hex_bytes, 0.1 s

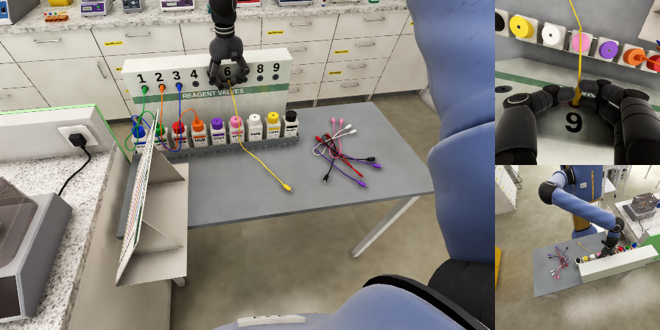R -68 476 779, 1 100 2, -95 1 -32, 4, tips 0 -15 159, 15 11 160, -15 13 161. Base. Camera 1508, 0 77 64, 100 0 0

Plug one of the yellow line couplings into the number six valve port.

7F37FD800800800800FFF800800800800800800800800800800800800
